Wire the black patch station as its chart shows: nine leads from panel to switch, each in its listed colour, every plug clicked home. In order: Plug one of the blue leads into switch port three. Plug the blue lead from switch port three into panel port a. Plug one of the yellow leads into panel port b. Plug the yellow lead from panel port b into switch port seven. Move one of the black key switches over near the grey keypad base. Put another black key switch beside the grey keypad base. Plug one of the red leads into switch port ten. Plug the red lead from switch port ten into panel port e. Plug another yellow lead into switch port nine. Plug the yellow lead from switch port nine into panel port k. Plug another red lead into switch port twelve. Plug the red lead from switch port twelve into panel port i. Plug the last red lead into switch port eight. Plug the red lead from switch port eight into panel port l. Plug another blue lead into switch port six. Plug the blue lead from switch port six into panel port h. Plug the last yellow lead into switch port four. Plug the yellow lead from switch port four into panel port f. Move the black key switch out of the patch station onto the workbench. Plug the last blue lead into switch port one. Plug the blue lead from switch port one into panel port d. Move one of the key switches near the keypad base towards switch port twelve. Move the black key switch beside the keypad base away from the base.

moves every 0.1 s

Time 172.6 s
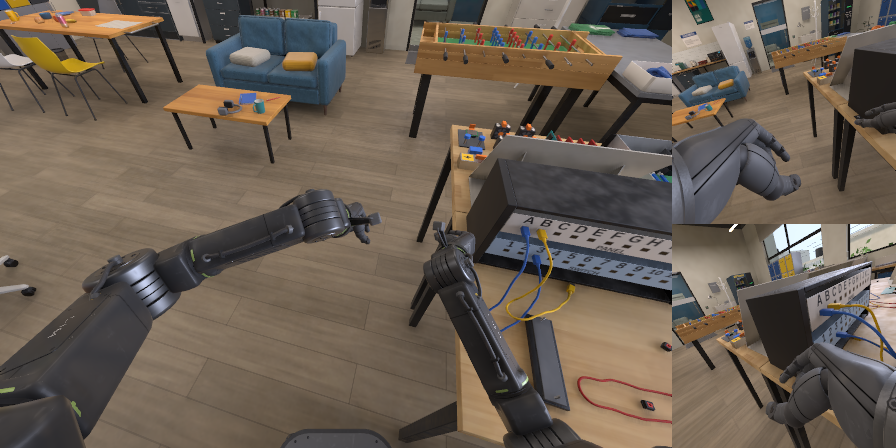C549 R572630357486557581599500517017t513519604i513560605m506536562r492534555l482532550e578625248 L520613344544590497494500400011t513477604i513444605m505463562r491466555l482467549e428590298 E500548

R510502481500504500500e495504484
R516503470499506499500e490506472
R522505461499508499500e484508463
R529507453499510500500e484506456
R537510448499513500500e490502454
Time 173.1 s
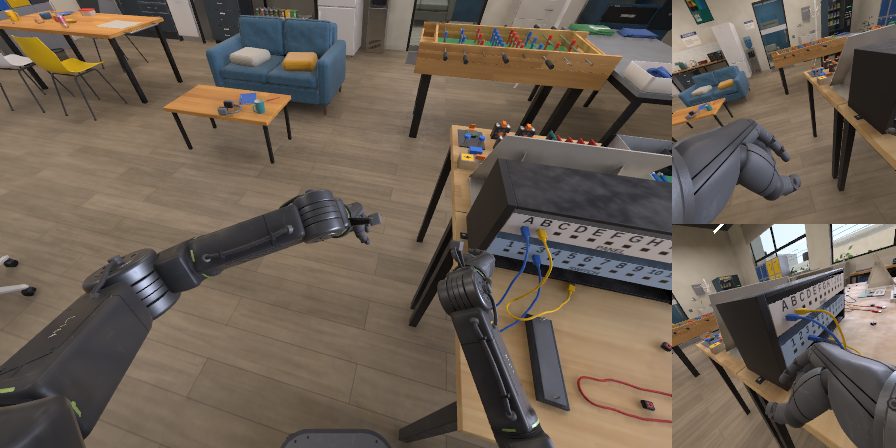C549 R582632342494558581600501507017t513519604i513560605m506536562r492534555l482532550e574627236 L520613344544590497494500400011t513477604i513444605m505463562r491466555l482467549e428590299 E500548

R546512449498517500500e497498459
R553513453497519499500e501496467
R559515460497521500500e502496478
R562516466497522500500e503498488
R565516471497524500500e497501498
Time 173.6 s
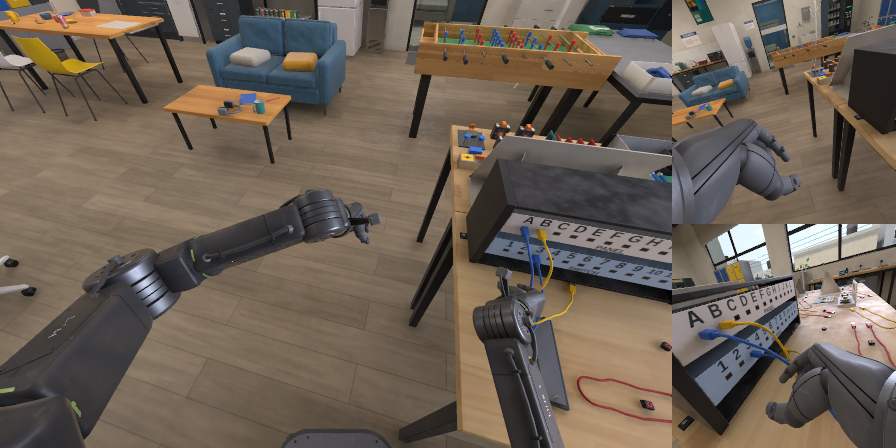C549 R607638324517561577598500478016t513519604i513560605m506536562r492534555l482532550e575626222 L520614345544590497494500400011t513477604i513444605m505463562r491466555l482467549e428590299 E500548

R566516473497524500500
R567516478497524501500i499501500e494504517
R566517484497524501500e499504527
R562516496497523501500e503503540
R556514508498521501500e501502552
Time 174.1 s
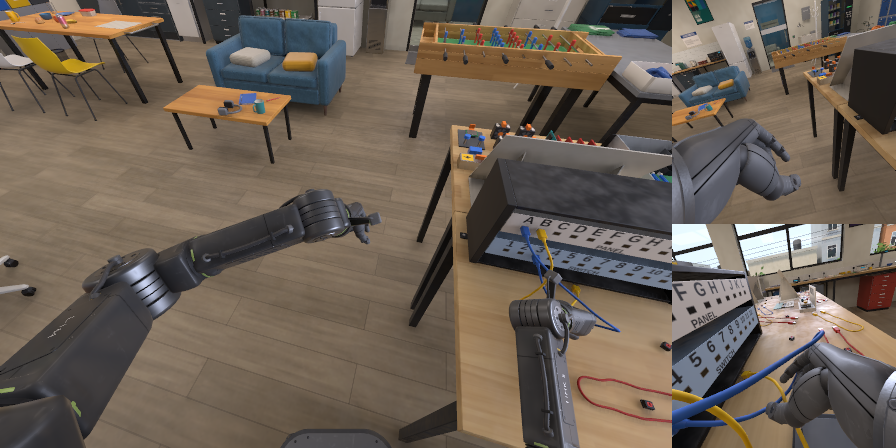C549 R636646318541565564584500446017t513519604i512560605m506536562r492534555l482532550e574627229 L520613345544590497494500400011t513477604i513444605m505463562r491466555l482467549e428590299 E500548

R545511518498517501500e502499557
R535508523499513501500e504495554
R526505522499510501500e503493547
R520503517499507501500e499493540
R511502510e497496527
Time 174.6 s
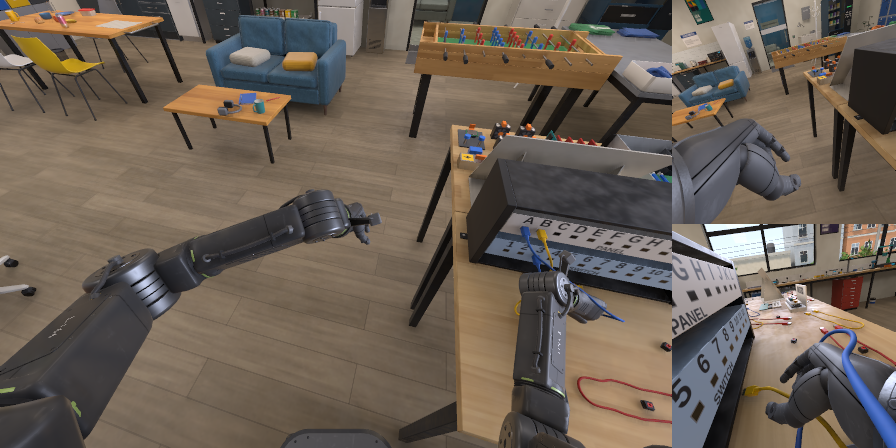C549 R650649326550567555574500433017t513519604i512560605m506536562r492534555l482532550e575626250 L520614344544590497494500400011t513477604i513444605m505463562r491466555l482467549e428590298 E500548

R505500504500502500500
hold
Rm499501501
hold
R499499500
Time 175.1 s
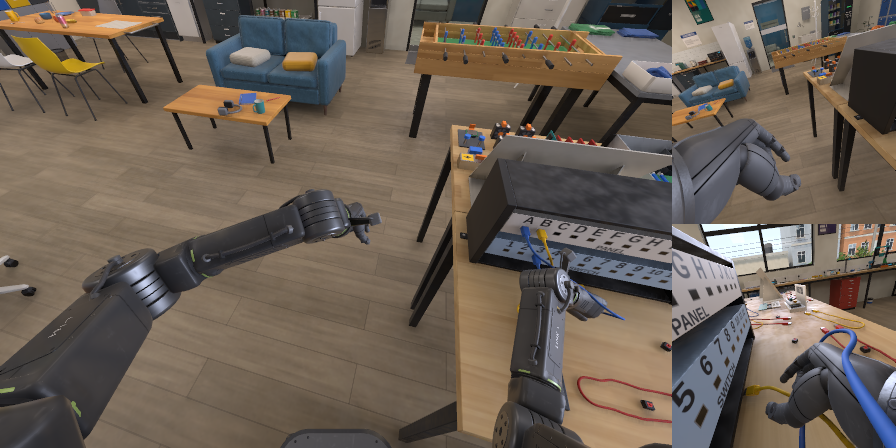C549 R651649326551567555573500432017t513519604i512561605m505537563r492534555l482532550e574625253 L520614344544590497494500400011t513477604i513444605m505463562r491466555l482467549e428590299 E500548

hold
hold
R503500498500496500500
R508499497500492500500
R513499496500488500500m501500500
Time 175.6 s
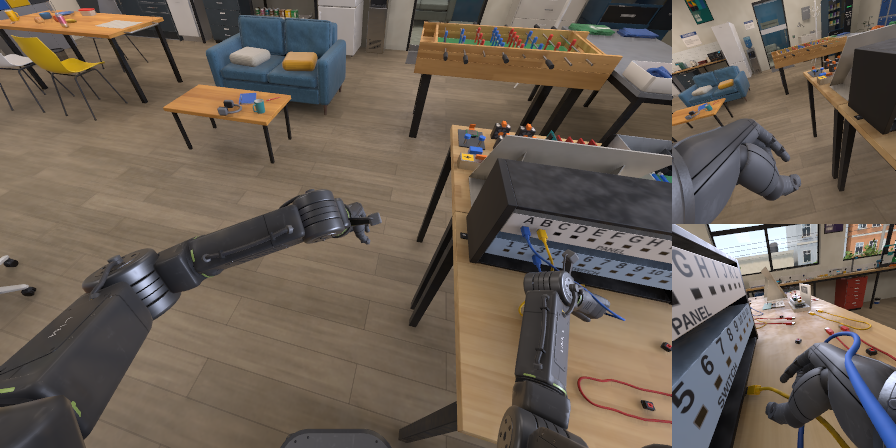C549 R653649326547567557577500436018t513519604i512561605m505537563r492534555l482532550e575625251 L520614344544590497494500400011t513477604i513444605m505463562r491466555l482467549e428590298 E500548

R516499495500485500500
R518499495500482500500
R519499495500481500500r500500501
R519498495500482500500
R518499494500484500500m499500500
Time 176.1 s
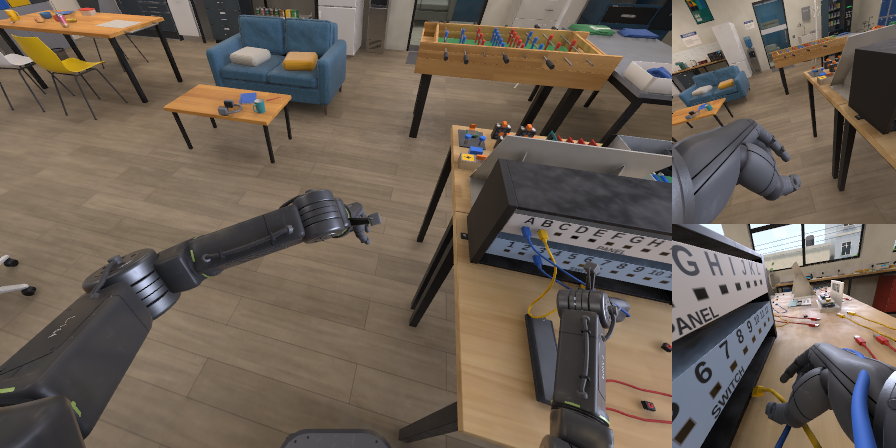C549 R660649326531567567591500458017t513519604i512561605m506536561r492533554l482532550e584624242 L520614344544590497494500400011t513477604i513444605m505463562r491466555l482467549e428590298 E500548

R516500494500486500500
R515501494500489500500r499501502
R512501493501493501500
Rt498500500m500503504
hold
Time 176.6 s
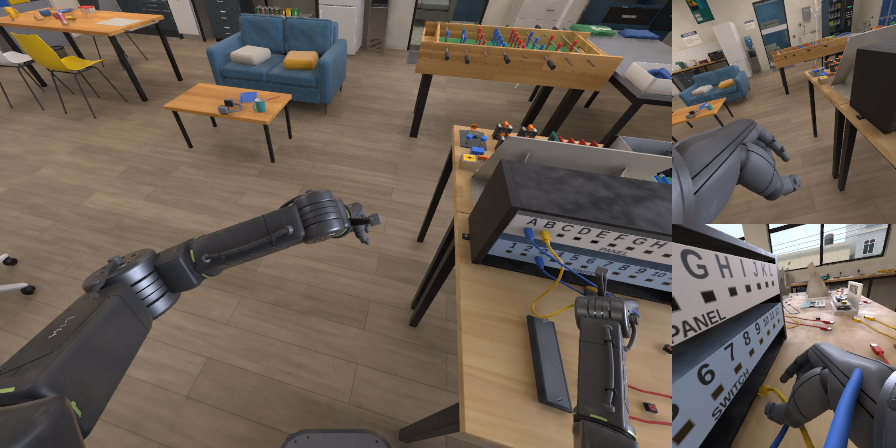C549 R663648325526567569594498467017t514518604i512561605m505535560r491533554l482532550e590622237 L520614344545589497494500400011t513477604i513444605m505463562r491466555l482467549e430590297 E500548

R509503493r500502503
Rm499504505
hold
Rt498501500m499503504r500502503
Rm500503505
Ri500499500m500504505
